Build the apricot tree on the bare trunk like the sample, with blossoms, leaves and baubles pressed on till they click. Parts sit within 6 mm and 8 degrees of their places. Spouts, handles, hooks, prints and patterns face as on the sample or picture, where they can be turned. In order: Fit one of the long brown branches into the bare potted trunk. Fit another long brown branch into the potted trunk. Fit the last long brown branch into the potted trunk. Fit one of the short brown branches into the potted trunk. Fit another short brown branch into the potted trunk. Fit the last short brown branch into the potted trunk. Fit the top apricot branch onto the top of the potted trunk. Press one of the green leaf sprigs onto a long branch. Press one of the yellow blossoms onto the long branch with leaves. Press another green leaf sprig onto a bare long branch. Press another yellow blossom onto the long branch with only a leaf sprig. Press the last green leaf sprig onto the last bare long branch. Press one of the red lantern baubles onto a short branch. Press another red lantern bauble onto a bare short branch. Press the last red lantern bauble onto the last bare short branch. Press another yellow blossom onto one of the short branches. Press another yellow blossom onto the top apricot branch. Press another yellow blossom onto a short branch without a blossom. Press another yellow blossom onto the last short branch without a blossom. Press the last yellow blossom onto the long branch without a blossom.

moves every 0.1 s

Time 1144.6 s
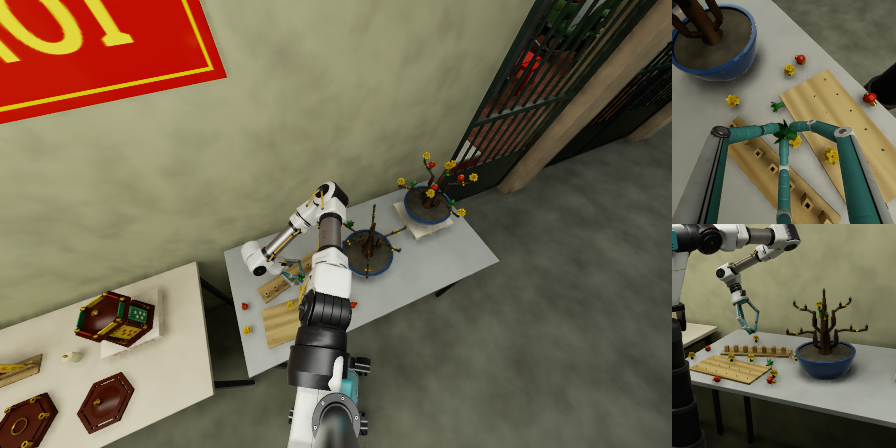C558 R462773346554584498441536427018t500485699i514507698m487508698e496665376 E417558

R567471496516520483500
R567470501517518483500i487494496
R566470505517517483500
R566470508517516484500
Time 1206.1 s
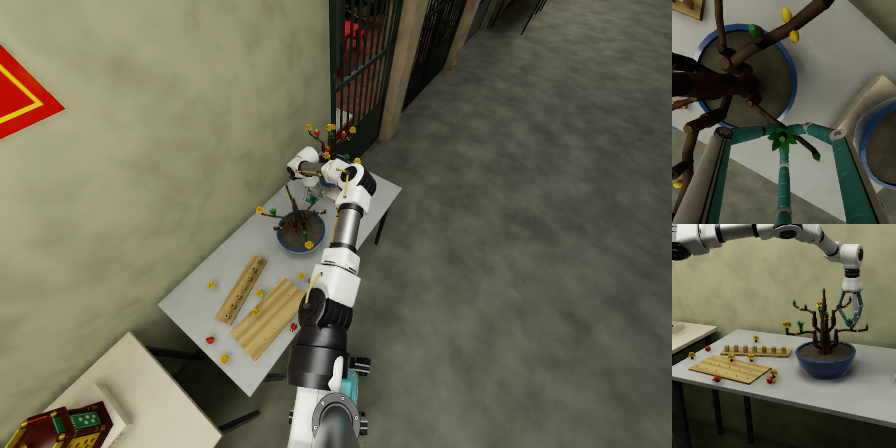C559 R470755445500600500551500586009t500487699i507505698m491505698e516643373 E417558

Rt500499500i501501500m499501500
Rt500499500i501501500m499501500
R501497498t500499500i502501500m498501500
Rt500496499i506503500m495503500
Rt500489500i512506501m489506501
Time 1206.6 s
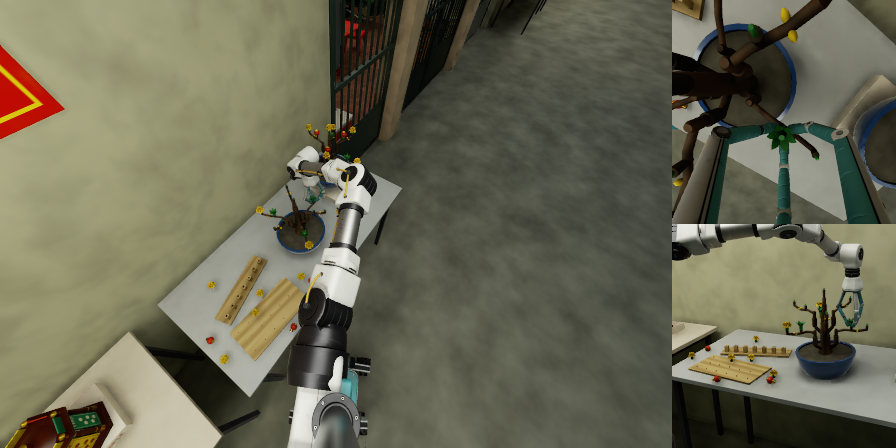C559 R470755445500600500551500586016t500483700i510507698m488507698e516642372 E417558

Rt500486500i514508501m487508501
Rt500490500i511506501m490506501
Rt500496500m494503500
hold
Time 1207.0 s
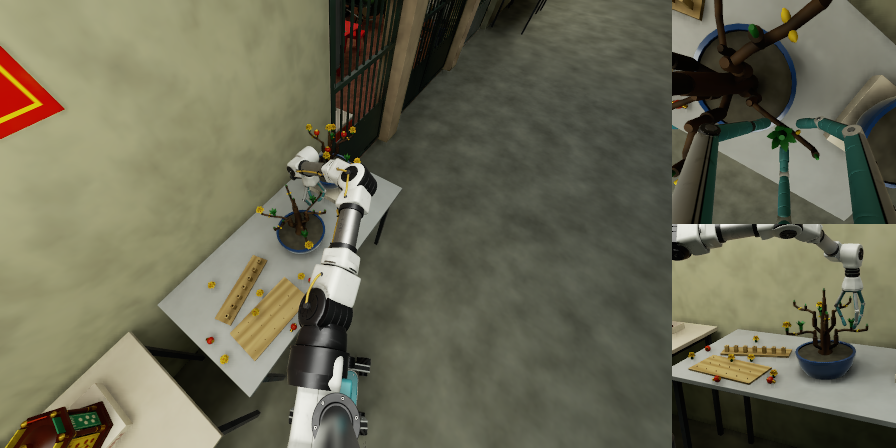C559 R470755445500600500551500586045t500470699i524514699m476514699e517642372 E417558

hold
hold
R501490498
R501481497
R502470491t500505499i495496499m506497499
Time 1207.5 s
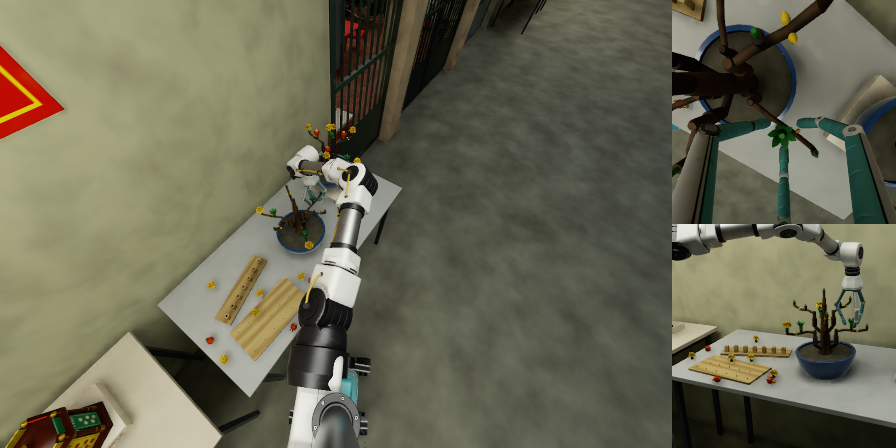C559 R470753444500600500551500586046t500470700i525515699m475514699e518641372 E417558

R504463482t500502500i500499500m501500500
R508456466t500505499i494496499m506496499e529476486
R512452453500498500500t500498501i502502501m498501501
R514451443500491500500
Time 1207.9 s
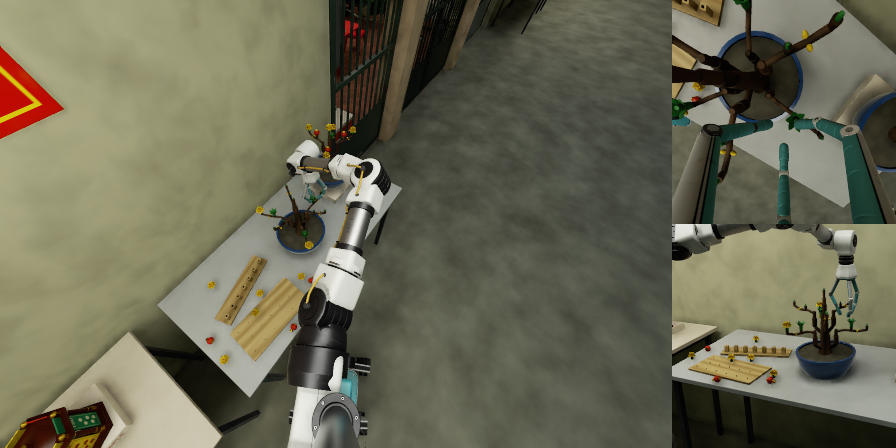C559 R472742438500600500551500586037t500474699i521512699m479512699e528632366 E417558

R515452438501482499500
R512455435501474499500m498501500
R507460433501469498500
R498469430500465498500e528483474
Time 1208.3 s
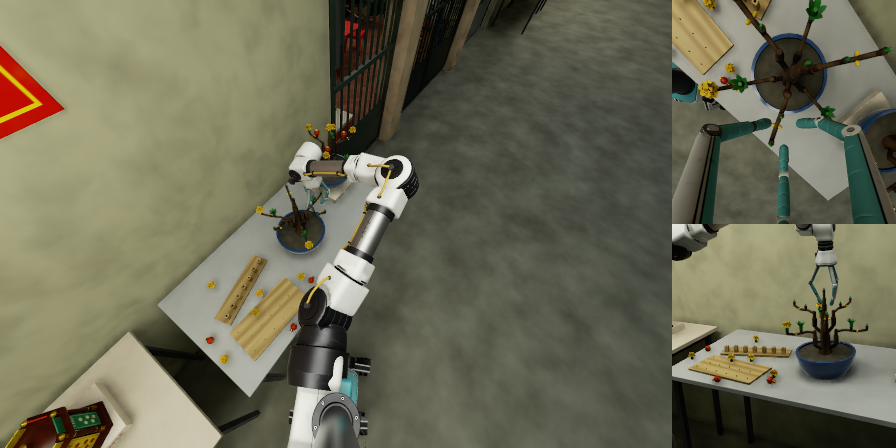C559 R476726418500600503532497595044t500471700i524514700m476514700e542619355 E417558

R487480428500461497500e519491482
R474497432500459497500e506500496
R464513440500458497500e491507510
R456527450500459497500e477514523
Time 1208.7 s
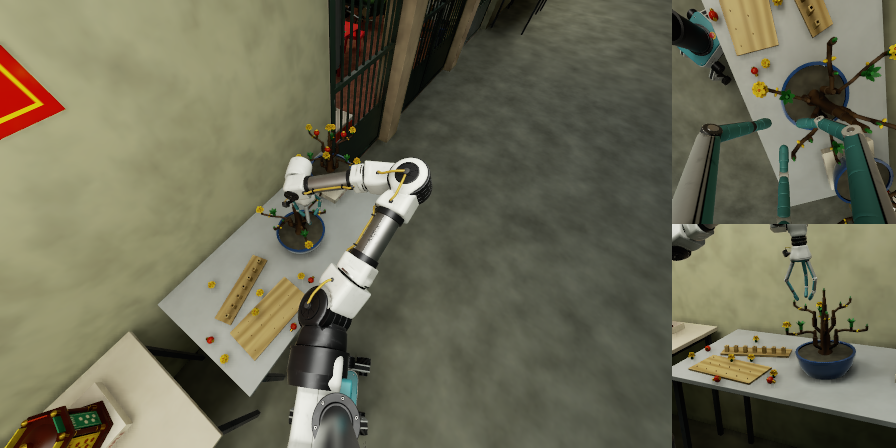C558 R469721394502600505481496598044t500471700i524514700m475514699e546616351 E417558

R453536458500459496500e468520531
R455543462500459496500
R461548464500458496500
R472555465500459496500
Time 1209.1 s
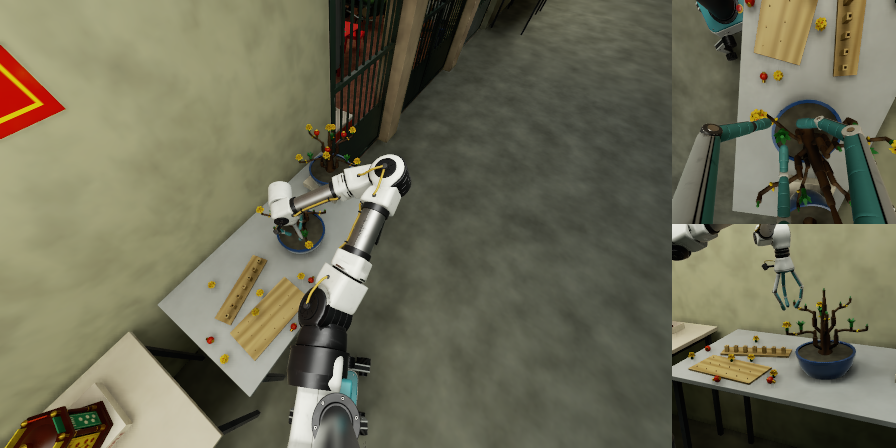C558 R455735380505600507437498578044t500471700i524514700m475514699e535623361 E417558

R485561467501459496500
R503566470500460496500
R518568473500461496500
R526568475500463496500e480520512
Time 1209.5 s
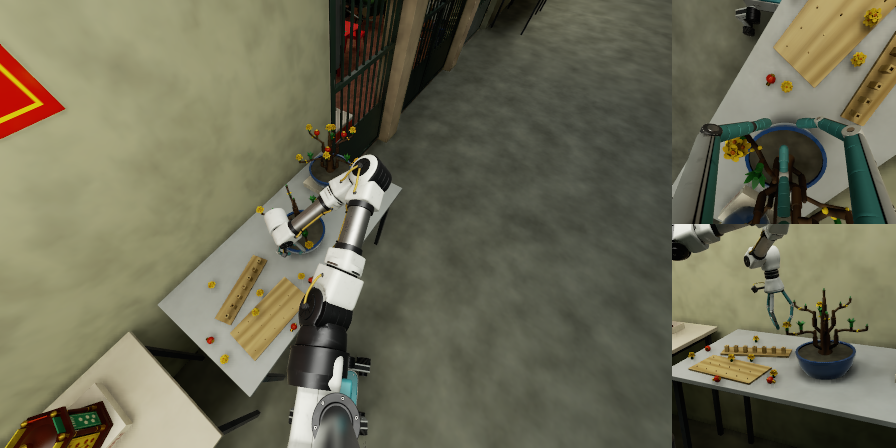C558 R454757371506599510409502541044t500471700i524514700m475514699e524630368 E417558

R527567474500466496500
R525567472500472496500
R522566471500478497500
R518561472500487498500
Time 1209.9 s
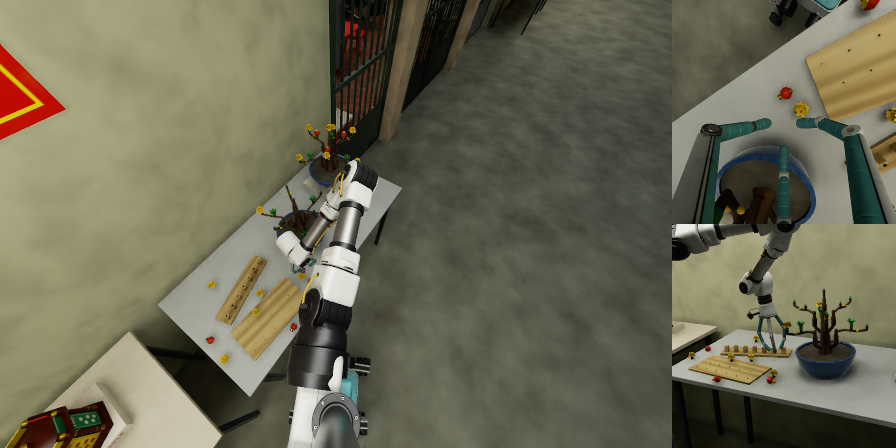C558 R461777363507599512401506510044t500471700i524514700m475514699e515640373 E417558

R515552474
R510540479500498500500
R508529484
R504516490
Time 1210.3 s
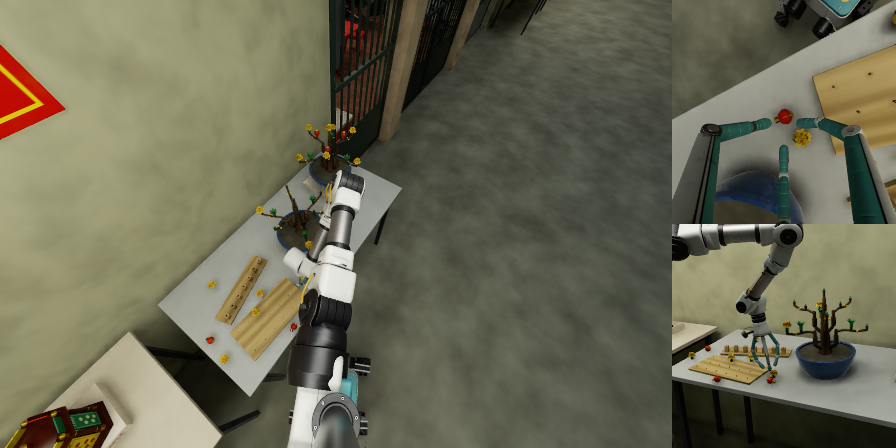C558 R466796355507599512400507501044t500471700i524514700m475514699e508652375 E417558

R503507495
hold
hold
R500499499
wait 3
R500499499
hold
hold
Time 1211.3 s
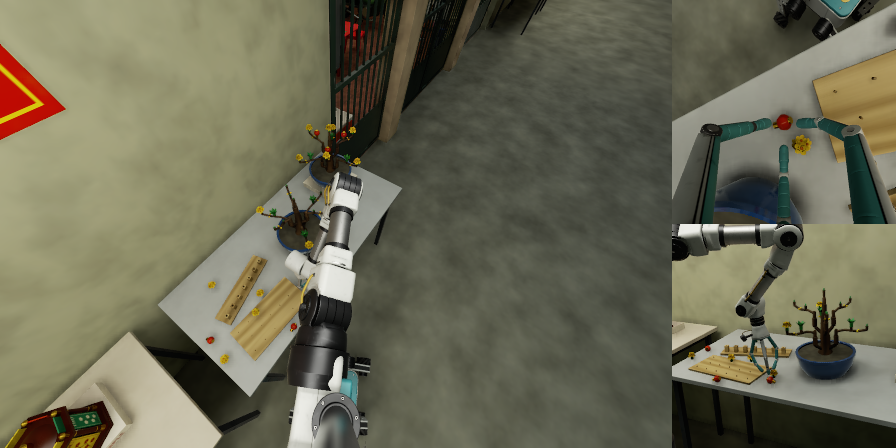C558 R467798354507599512400507501044t500471700i524514700m475514699e507653376 E417558

R500505500499502500500
R500512501498505500500
R501519502498505500500
R502521502499504500500
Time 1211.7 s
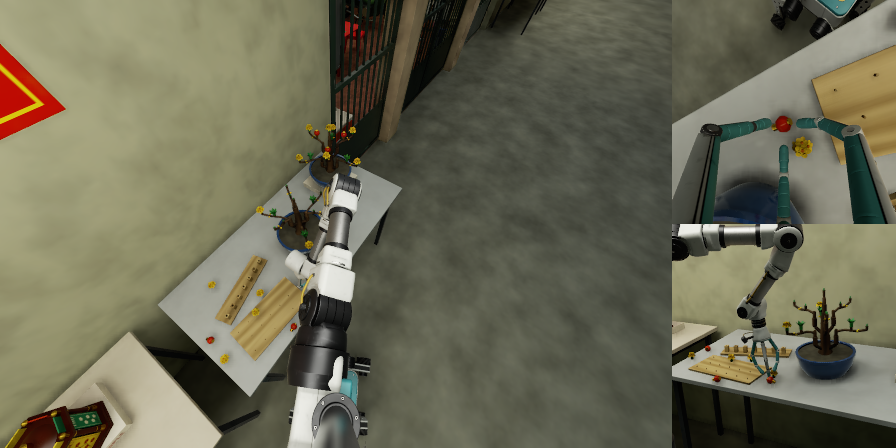C558 R466801355508599510400507505044t500471700i524514700m475514699e506655376 E417558

R502520501
R502517501t500502500i499499500m502499500
R502512500t500506499i494496499m506497499
R502508500t500502500i499499500m502499500
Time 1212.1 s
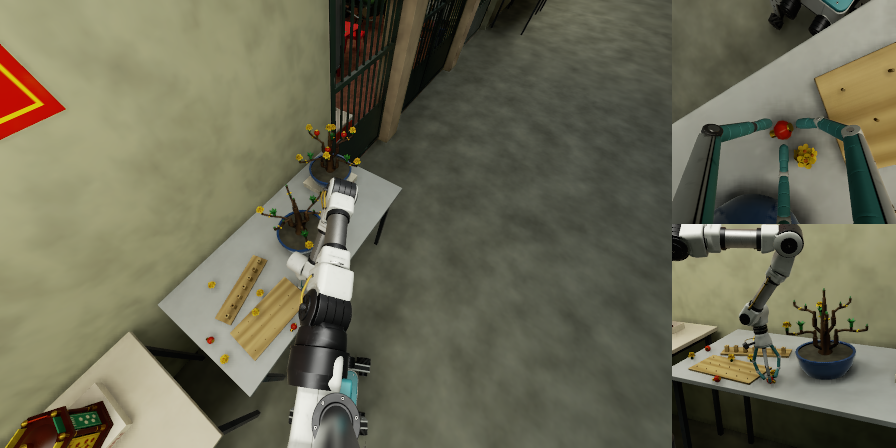C558 R467808355508599510400507506040t500474700i523513700m477513699e504660376 E417558

R501504500500500500500
Rt500498500
hold
Rt500504500i497498500m502499500
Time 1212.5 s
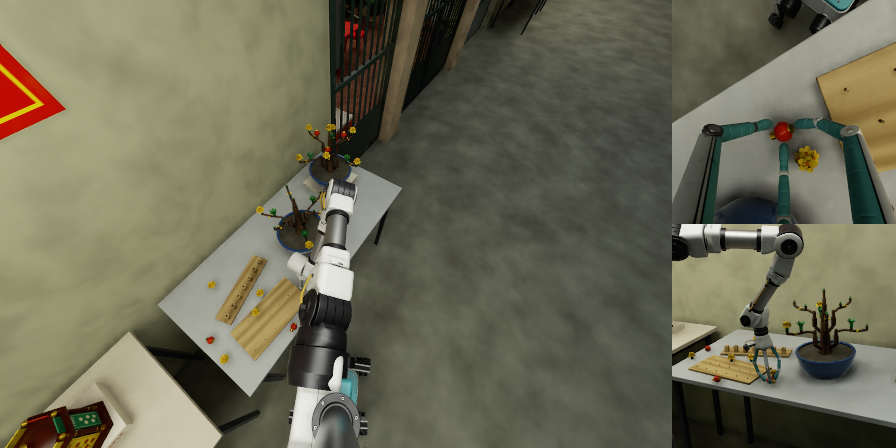C558 R467809355508599509400507506039t500474700i523513700m478513699e504661376 E417558

Rt500505500i495497500m504498500
Rt500505500
Ri498499500m501499500
Rt500507498i492496497m508496498
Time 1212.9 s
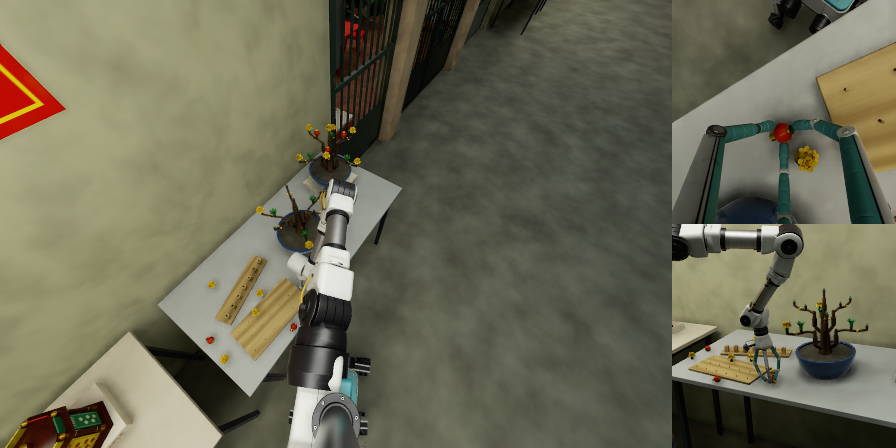C558 R467809355508599509400507506031t500479700i519511700m481511699e504661376 E417558

Rt500511496i486492495m514492495
Rt500509497i488493496m512493496
hold
Ri489493496m512492496
Rt500508498
Ri488493496
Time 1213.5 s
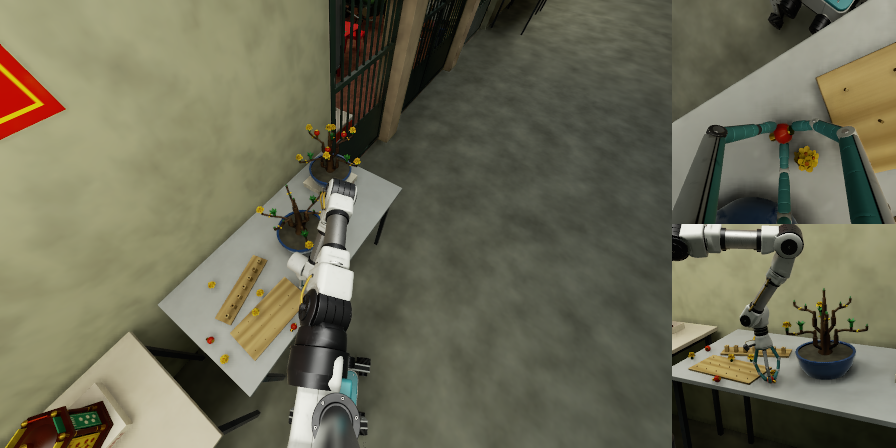C558 R467809355508599509400507506027t500481699i517510699m482511699e504661376 E417558

Rt500509498m513492496
hold
R501495499i487492495m514492495
R501488499t500510497
R505478502500501501500i486492495m514491495
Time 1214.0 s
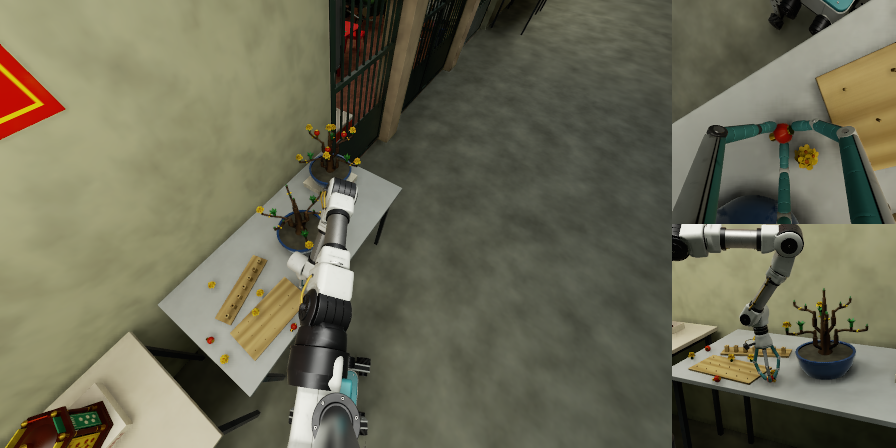C558 R467807355508599509400507506027t500481699i517510699m482511699e504660376 E417558

R512469507500503504500m515491495
R523461515500506508500t500511497e532450493
R534454522500509513500i485492495m515491494e543436486
R541449527499513517500e560433475
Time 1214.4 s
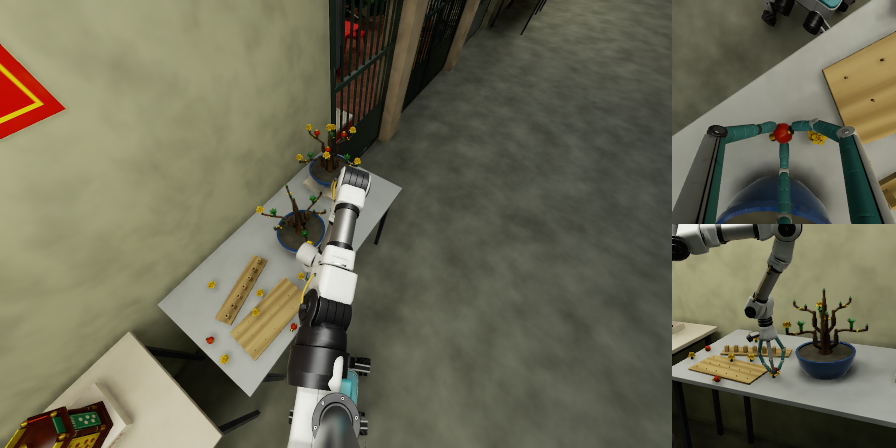C558 R474794361499600510401497514026t500481699i517510699m483511699e513645374 E417558

R546447529498515520500i485491495m516490494e577437462
R547447529496517523500t500512497e594451447
R548448529495518525500
R544447529493518526500
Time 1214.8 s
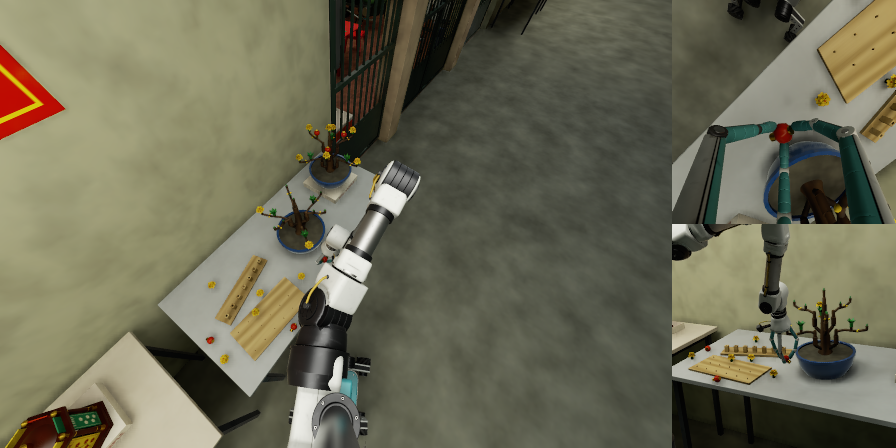C558 R487776372475596509410473533026t500481699i517510699m483511699e542626358 E417558

R537446531492518527500
R526443534490518527500
R514440536489518527500
R501439537488517528500
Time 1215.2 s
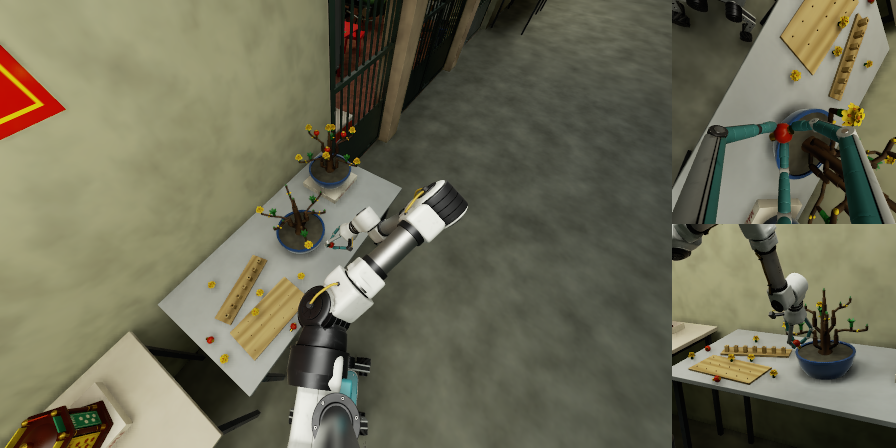C558 R494757384448585506431453555026t500481699i517510699m483511699e563621337 E417558

R489441536487516528500
R478443535486515527500
R470446534485514526500e500512507
R465449536485512524500e497516513
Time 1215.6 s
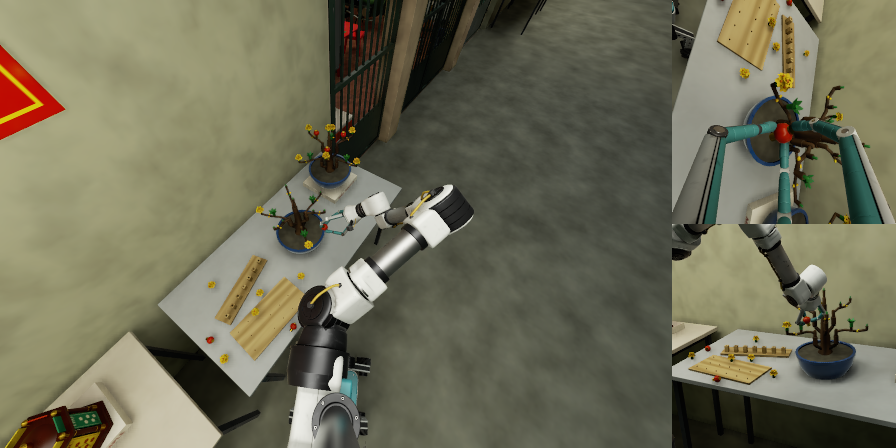C558 R486737396425566505458447573026t500481699i517510699m483511699e566621333 E417558

R464453539485510523500e493520520
R468463542487508520500e489523526
R475476544489507517500t500511496i485492495m515490494
R484490541491505513500
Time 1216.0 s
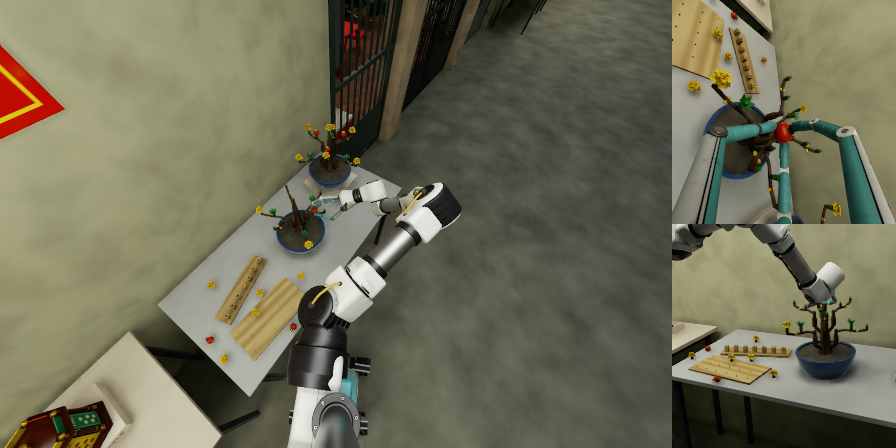C558 R476725408414550504475451583026t500481699i517510699m483511699e563627340 E417558

R493500534494504510500
R498504522
R499503510499502503500m516490494
hold
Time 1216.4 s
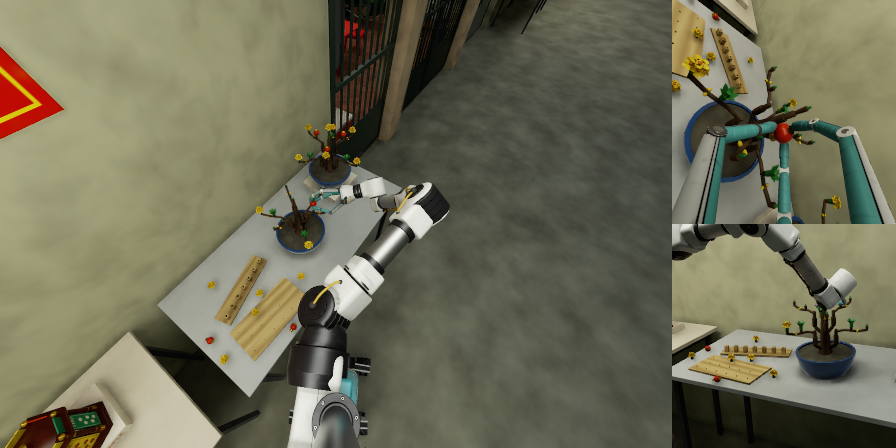C559 R474725417410542504482454587026t500481698i517510699m483510699e560634345 E417558

hold
R499499498
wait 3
R498499499
hold
hold
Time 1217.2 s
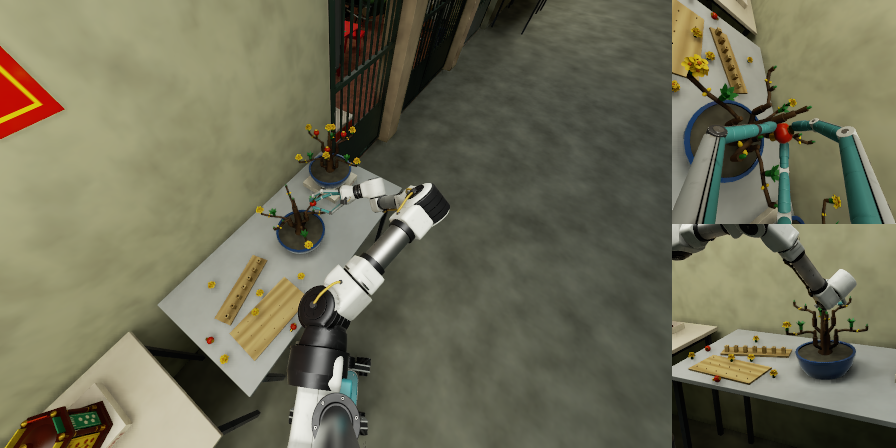C558 R474725418409542504483454587026t500481698i517510699m483510699e560634345 E417558

R497503498498500502500
R496507497496500504500
R495511497495500504500
R497512498496500503500
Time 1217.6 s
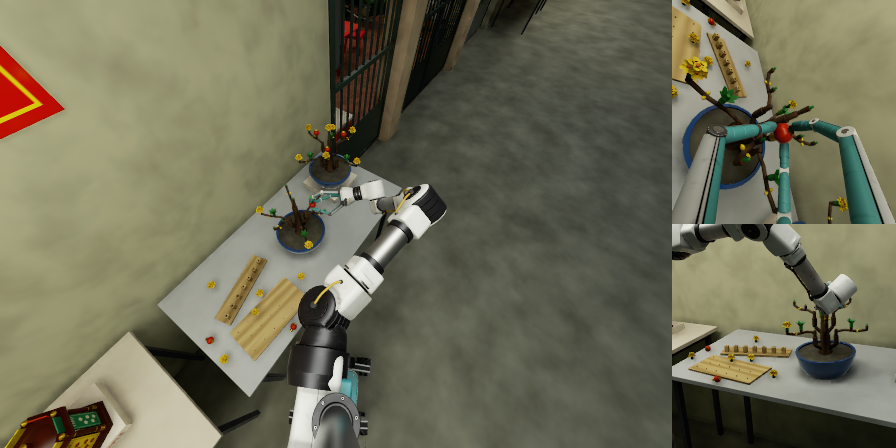C558 R473727417408539503484457589026t500481698i517510699m483510699e560637347 E417558

R497510498
R498508498
R499506498
R499506498
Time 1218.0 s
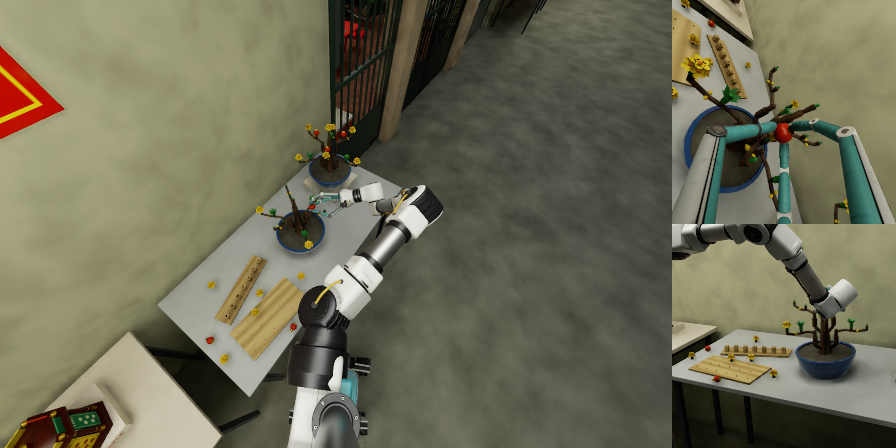C558 R473730417407538502485458589026t500481698i517510699m483510699e559640349 E417558

hold
Ri484491494m517489493
hold
Rt500506499i489494497m511492496
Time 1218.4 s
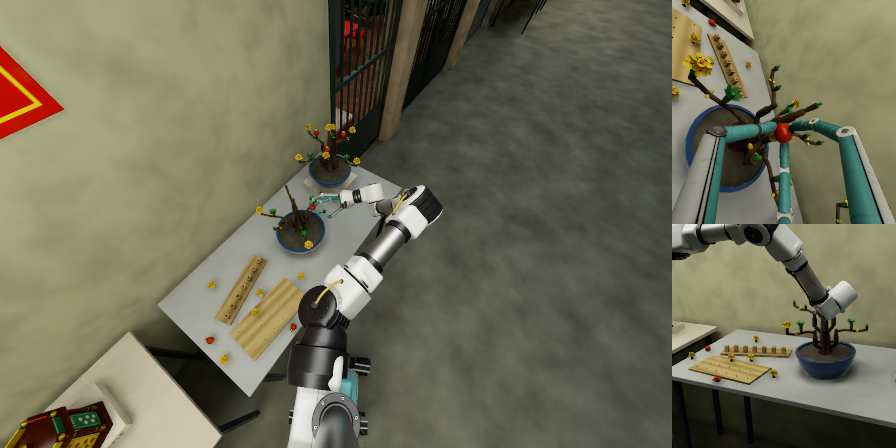C558 R473732417408538502485458589026t500481698i517510699m483511699e559640349 E417558

hold
hold
Ri489495496
hold
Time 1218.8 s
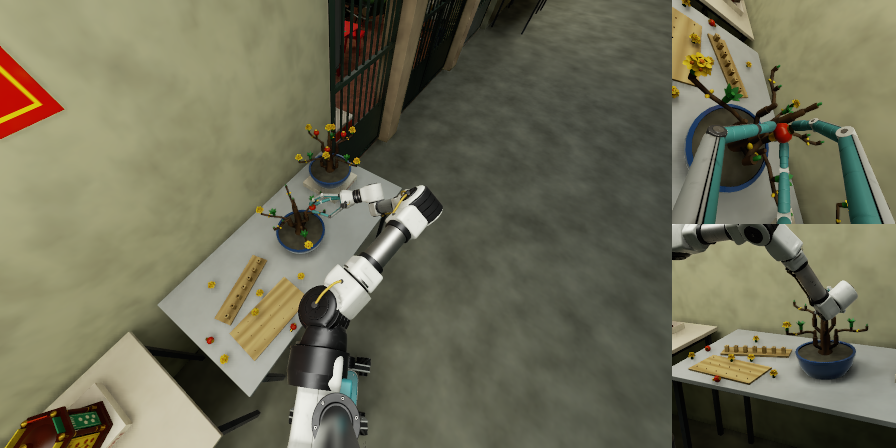C558 R473731417408538502485458589027t500480699i517510699m483510699e558640349 E417558

R497499498
hold
hold
hold
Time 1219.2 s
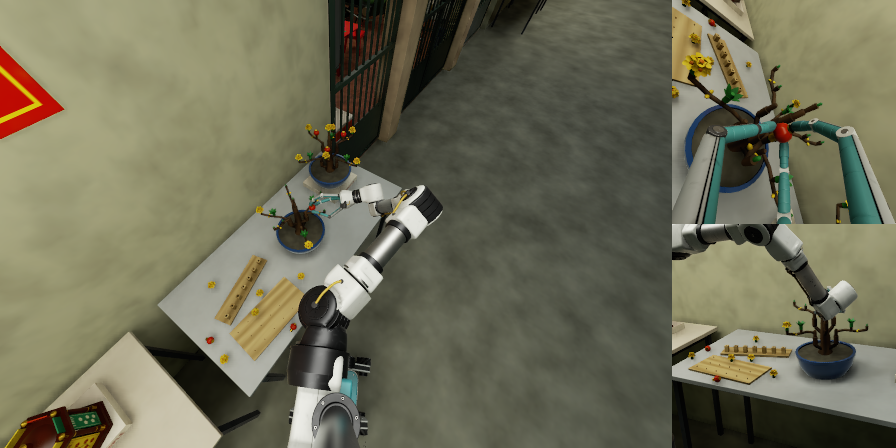C559 R473732417408538502485458589026t500480699i516509699m483510699e558640349 E417558

R498501499
R498502499t500508498i491495497
hold
hold
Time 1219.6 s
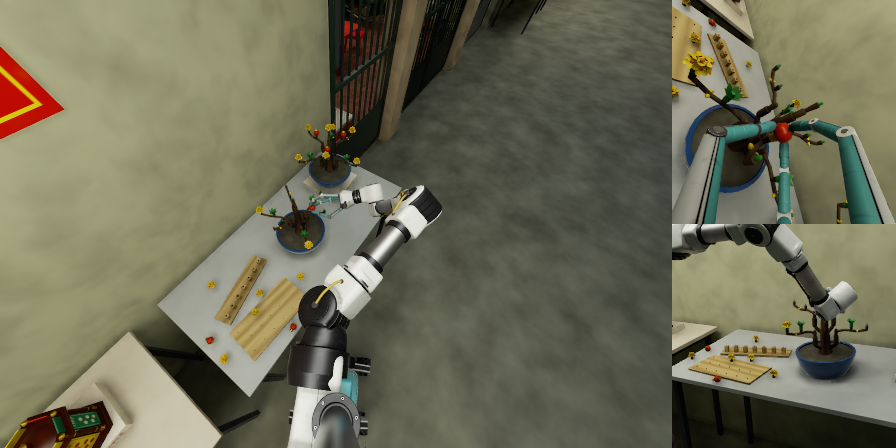C558 R473732417408538502485458589026t500480699i516509699m483510699e558641349 E417558

R498500498t500510497i488494496m513491495
Rt500511497i486493495m515490494
Rt500512497i485492495m516489494
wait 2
R498504499t500519494i476486490m525483489
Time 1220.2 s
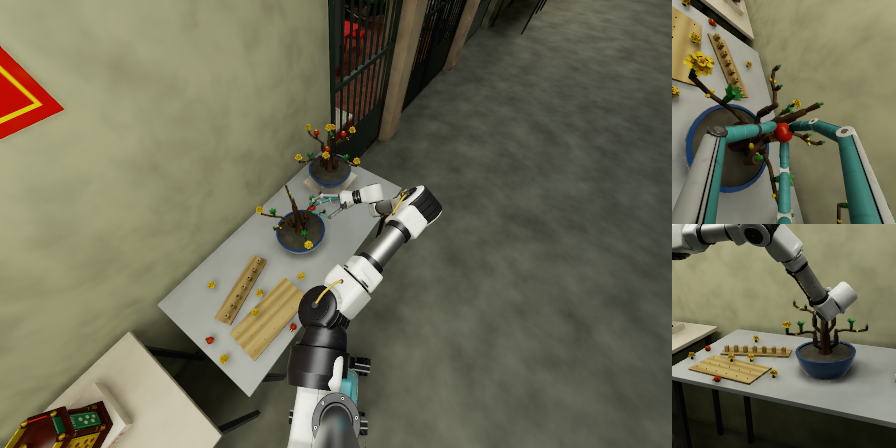C558 R473732417408538502485458589026t500481699i516509699m483510698e558641349 E417558

R498508499t500527490i467481484m534478483
R498512499t500527489i466481483m534477482
R498514499i465480483
Rt500525491i464480483m532474483
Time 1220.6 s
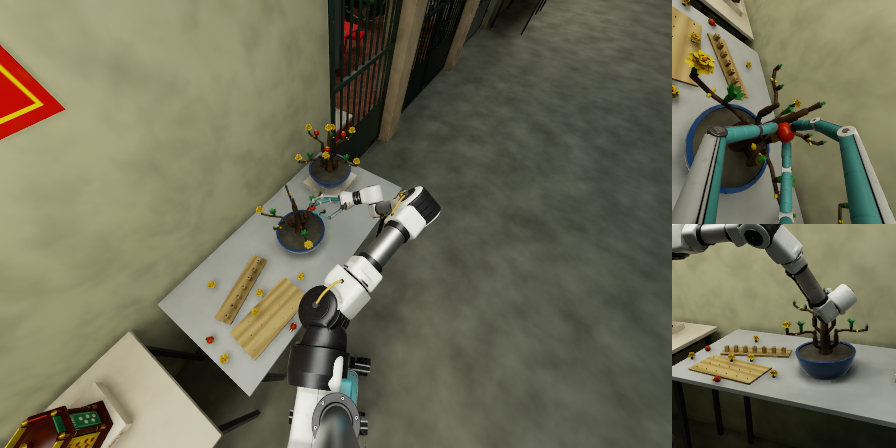C558 R473734418407537502485458589025t500484697i519510699m487513698e557643351 E417558

Rt500525490i463479482m531476484
hold
R497510501
hold
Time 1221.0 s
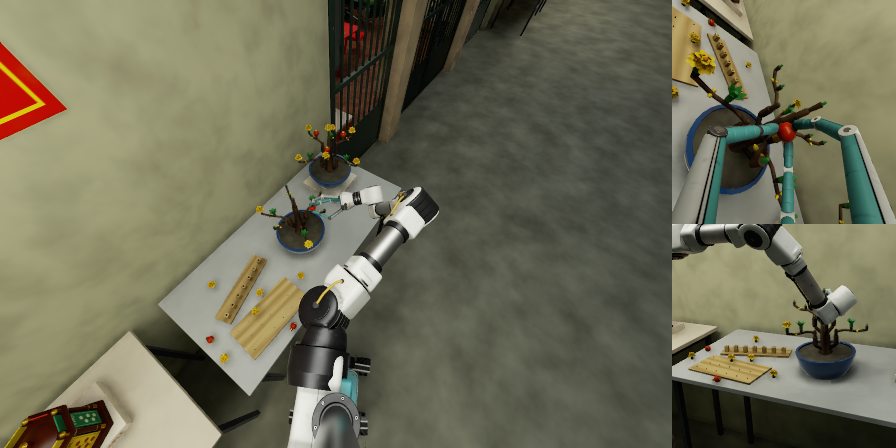C558 R473734419407536502486457589025t500485696i520511699m488515697e557644353 E417558

hold
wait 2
R496504501
R496499500
R495495499
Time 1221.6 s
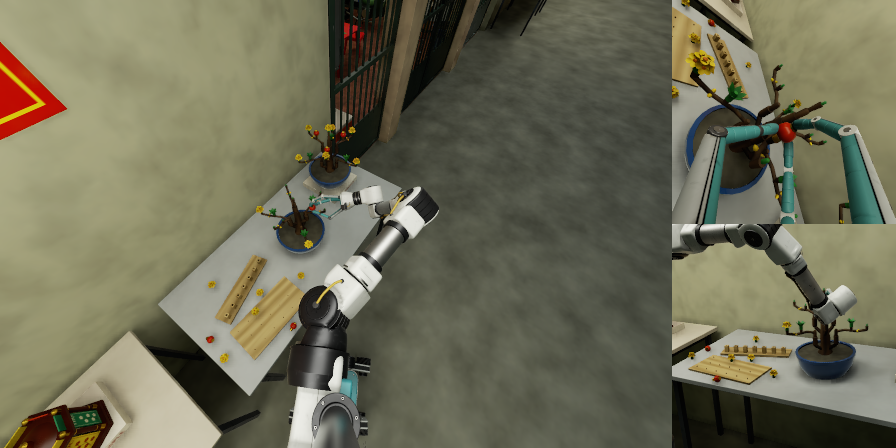C558 R473734419407537502485458589025t500485696i520510698m488515697e557643353 E417558

R494492498
R495492497
Rt500525491i464480484m532476484
hold
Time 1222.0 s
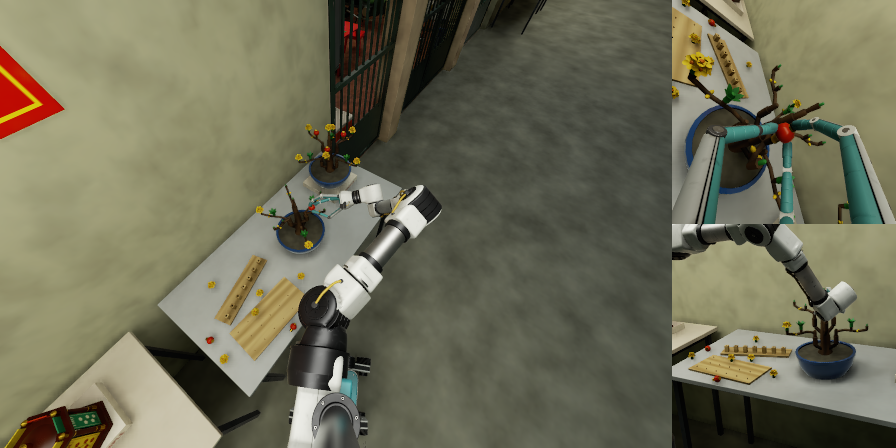C558 R472732416408538502485458590024t500484697i518509698m487514698e558641349 E417558

hold
hold
hold
hold
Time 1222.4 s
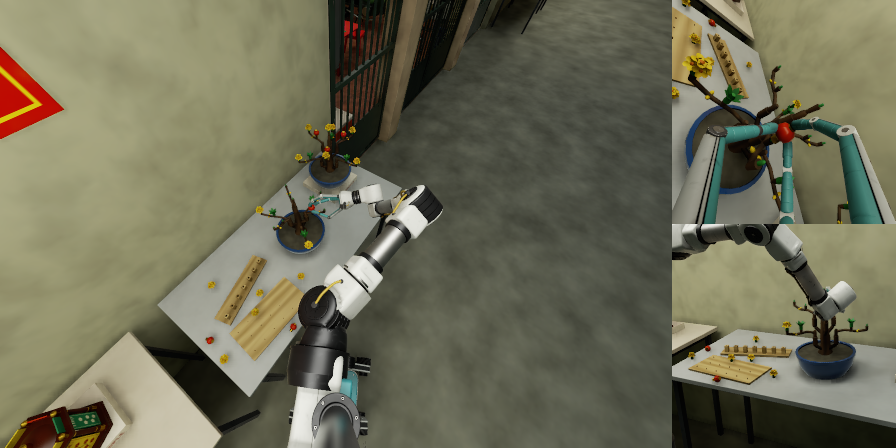C559 R472732416408538502485458589024t500484697i518509699m487514698e558640349 E417558

R498502498
R499506498t500525491i465482484m531476484
R499505498t500524491i466482485m530477485
R498501499t500518494i473487490m522482490
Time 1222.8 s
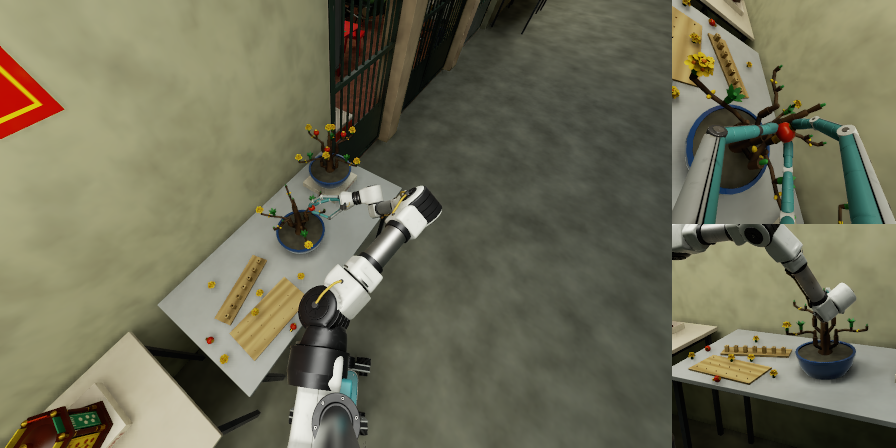C558 R472733416407538502485458589025t500484697i519508699m488515698e558641349 E417558

Rt500506498i490495497m507493497
Rt500499500i499500500m499500500
R498500499t500499500i500501500m499500500
Rt500498500i501500500m498500500
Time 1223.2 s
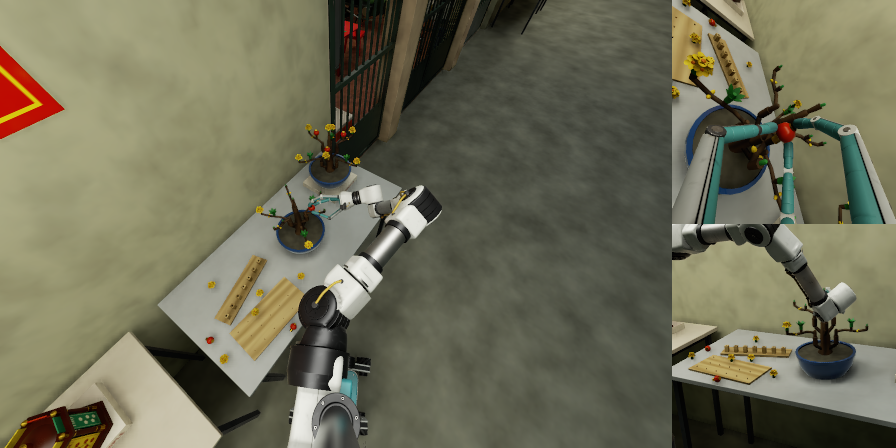C558 R472733416407538502485458589029t500482697i521510700m486516698e558641349 E417558

Rt500498500i501500499m498500500
Rt500496500i502501499m496501500
Rt500497500i502501499
Ri502501500m498501500
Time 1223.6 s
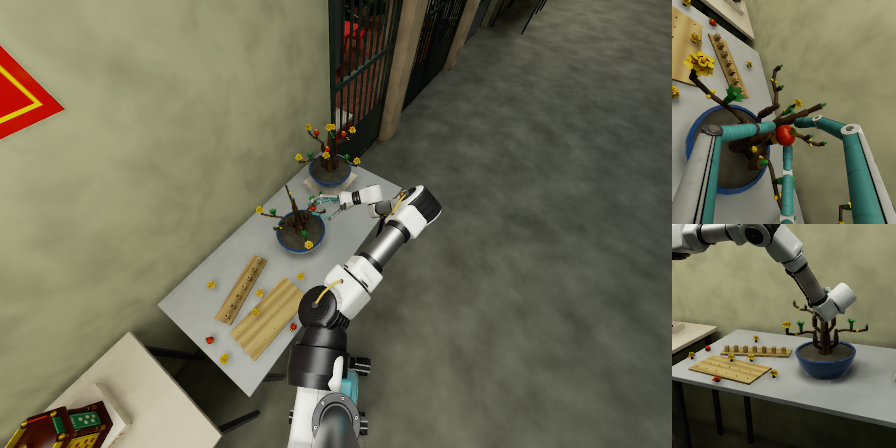C558 R472733416408538502485458589035t500478697i524511699m482517698e558641349 E417558

Rt500498501i501501501m497500501
Rt500496502i500502501m496498501
Rt500495502m495498501
Ri500502500m496498500
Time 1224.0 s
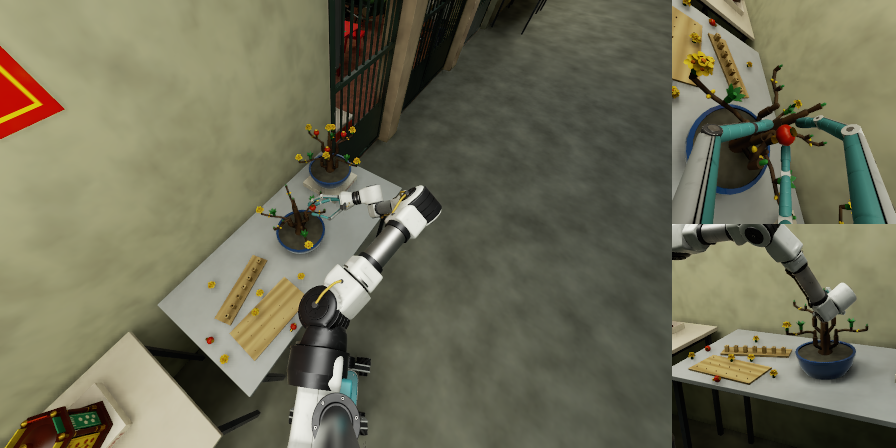C558 R472733416408538502485458589041t500474699i524513700m478515699e558641349 E417558

Rt500498501i500501500m497499501
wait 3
R500497500t500501500i499500500m501499500
R502496501t500503500i497499500m503498500
Rt500505500i496498500m505497500
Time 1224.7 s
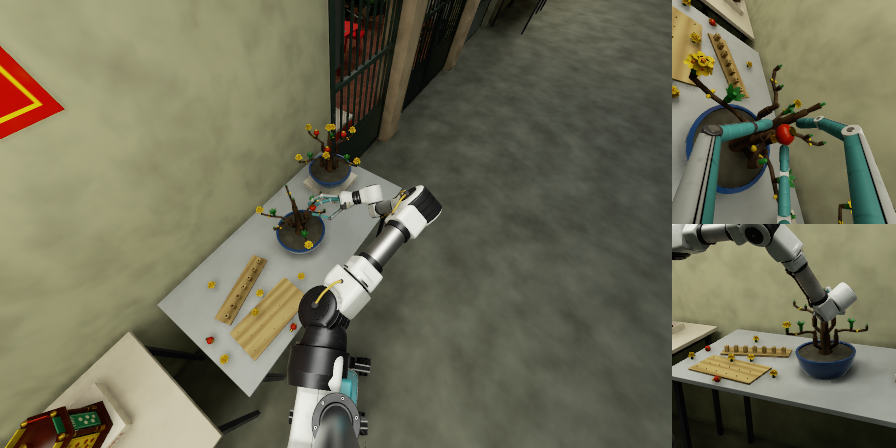C558 R473733416408538502485458589042t500473700i524514700m476514700e558641349 E417558

Rt500505500i496497500m505497500
Rt500505500i496497500m505497500
R499499499t500502499i497498499m503498499
Rt500506498i492496497m508495497
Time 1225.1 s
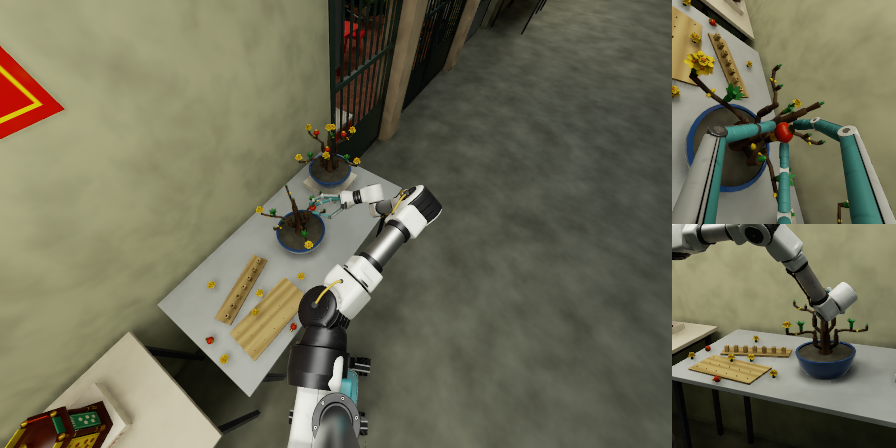C558 R473733417408538502485458589030t500479700i520511700m482511700e558641349 E417558

Rt500511496i486492495m514491494
Rt500513496i483490494m517490494
hold
hold
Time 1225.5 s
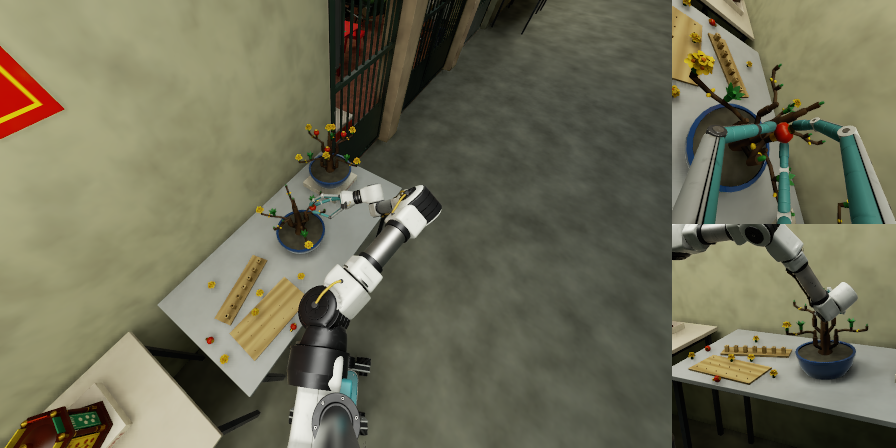C558 R473733417408538502485458589027t500481698i518510699m483510699e558641349 E417558

hold
hold
hold
R500499499
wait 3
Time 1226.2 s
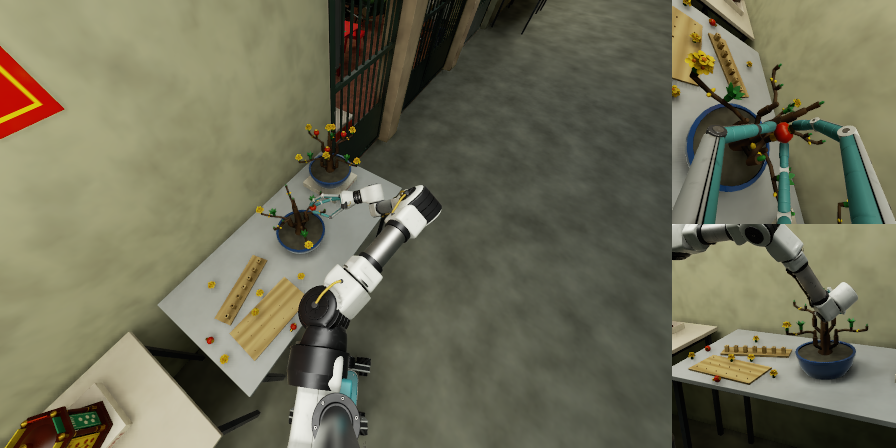C558 R474733417408538502485458589027t500481698i518510699m483510699e558641349 E417558

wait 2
R499502499t500520493i474486489m526485489
R500506500t500527489i465480483m535480483e496512506
R500509500t500528489i464480483e496516507
R500510501t500526490m535478482
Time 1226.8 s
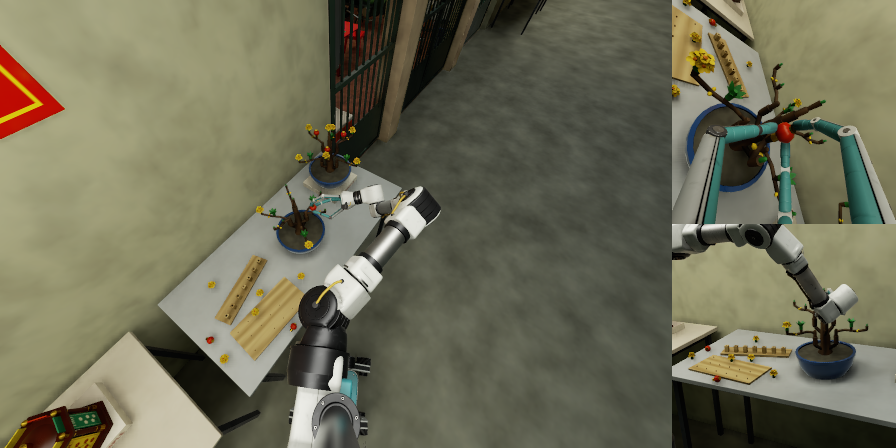C558 R474734418407537502485458589025t500483697i519511699m485511699e558643350 E417558

R500509501t500525491
Ri463478483
hold
hold
